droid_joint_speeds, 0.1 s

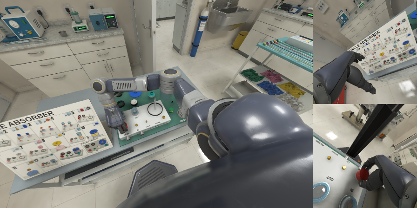R joints 7 75 -86 66 109 -102 -112, 393 0 99, 0 0 -100, -99 12 0, 36, tips 15 22 124, 24 72 126, 6 72 125, -11 43 56, -22 42 51. L joints -91 -67 146 124 83 -114 16, 319 371 309, 0 0 -100, -100 0 0, 96, tips 15 12 123, 21 -106 124, 4 -106 125, -13 -107 122, -28 -104 102. Torso joints 557. Base. Head -30 54. Camera 96 -35 629, 51 -30 -81, -50 -86 0

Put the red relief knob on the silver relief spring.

[0.00, -0.03, -0.01, -0.03, -0.03, 0.02, -0.04, 0.78, 0.000, 0.000, 0.000, 0.000, 0.000, 0.000, 0.000, 0.000, 0.000, 0.000, 0.000, 0.000, 0.000, 0.000, 0.000, 0.00, 0.00, 0.00, 0.00, 0.00, 0.00, 0.00, 0.00, 0.000, 0.000, 0.000, 0.000, 0.000, 0.000, 0.000, 0.000, 0.000, 0.000, 0.000, 0.000, 0.000, 0.000, 0.000, 0.000, 0.000, 0.000, 0.00, 0.00, 0.00]
